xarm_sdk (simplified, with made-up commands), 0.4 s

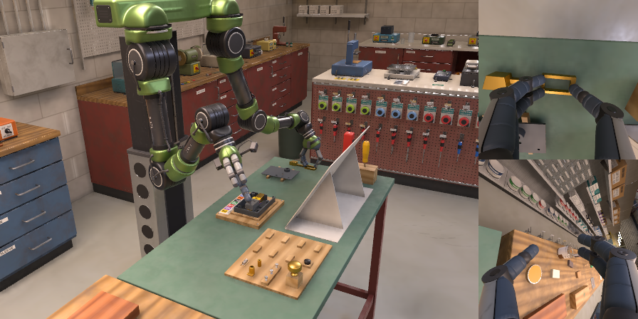R 500 -395 1260, 69 -62 -38, 0 -52 85, 60, tips 0 -39 145, 12 38 146, -12 38 146. L 282 675 885, 0 0 -100, 100 -6 0, 36, tips 0 26 146, 12 -28 147, -12 -28 147. Base. Camera 1015 -1283 1760, -47 80 -38, 87 50 -3
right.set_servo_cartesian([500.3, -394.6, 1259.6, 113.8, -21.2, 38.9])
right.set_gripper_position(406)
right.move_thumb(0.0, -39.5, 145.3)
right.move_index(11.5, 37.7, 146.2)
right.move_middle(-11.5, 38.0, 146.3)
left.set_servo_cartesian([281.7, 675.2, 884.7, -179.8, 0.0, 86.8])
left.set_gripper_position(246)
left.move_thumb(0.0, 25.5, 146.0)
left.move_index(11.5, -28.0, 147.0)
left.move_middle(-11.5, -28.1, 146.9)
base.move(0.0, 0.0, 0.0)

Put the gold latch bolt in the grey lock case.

right.set_servo_cartesian([500.2, -394.2, 1259.9, 113.8, -21.2, 38.9])
right.set_gripper_position(408)
right.move_thumb(0.0, -40.0, 145.3)
right.move_index(11.5, 37.9, 146.1)
right.move_middle(-11.5, 38.8, 146.8)
left.set_servo_cartesian([281.4, 675.4, 892.3, -179.7, 0.1, 86.8])
left.set_gripper_position(145)
left.move_thumb(0.0, -2.7, 132.6)
left.move_index(11.5, -4.2, 138.9)
left.move_middle(-11.5, -4.3, 138.8)
